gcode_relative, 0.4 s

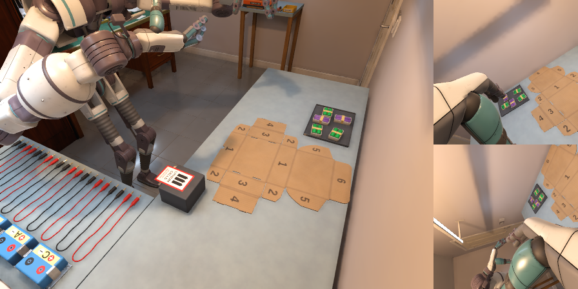R 667 -214 1391, -14 87 48, 71 42 -56, 119, tips 21 -14 152, 30 130 154, 6 130 155. L 733 170 1299, 0 0 -100, -100 0 0, 119, tips 22 14 152, 30 -130 154, 6 -130 154. Base. Camera 1126 -866 1582, -36 66 -66, 88 47 -1

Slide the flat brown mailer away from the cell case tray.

T1 G91 G1 X79.3 Y-73.6 Z-0.1 A37.8 B28.7 C6.1 S119.0
